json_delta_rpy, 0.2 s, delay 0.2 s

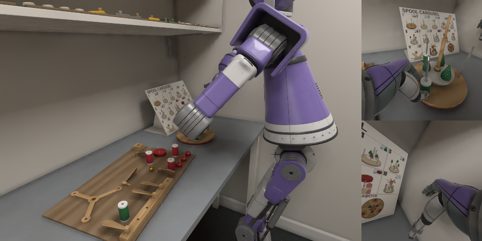R 490 -400 172, 27 -32 -91, 59 -69 42, 96, tips 15 -12 123, 21 106 124, 4 106 125, -13 107 122. L 384 -3 52, -6 -58 -81, -99 15 -3, 12, tips 16 -27 124, 15 -63 125, 6 -44 63, -10 -43 55. Base. Camera -135 899 501, 53 -78 -33, -84 -54 -4

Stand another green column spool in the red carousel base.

{"left": {"grip": 0.22, "thumb": {"thumb_x": -0.1, "thumb_y": 4.3, "thumb_z": 0.1}, "index": {"index_x": 0.0, "index_y": -5.5, "index_z": 0.1}, "middle": {"middle_x": 0.0, "middle_y": 0.5, "middle_z": 2.5}, "ring": {"ring_x": 0.0, "ring_y": 1.0, "ring_z": 2.0}}}
